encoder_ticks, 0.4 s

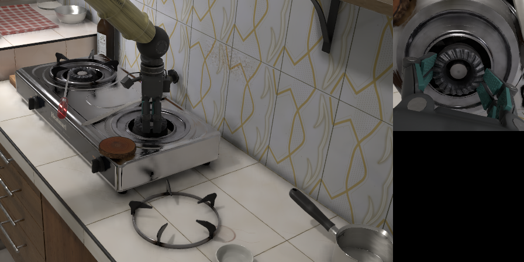R joints 133 0 -6 86 6 -46 30, 850 -279 121, 1 -1 -100, 62 79 0, 90. Torso joints 538. Camera -46 -1312 836, 64 61 -48, 72 -69 8
3561,2048,1978,3031,2112,1522,2391,90,538

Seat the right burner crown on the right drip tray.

3554,2049,1978,3033,2113,1530,2390,74,539
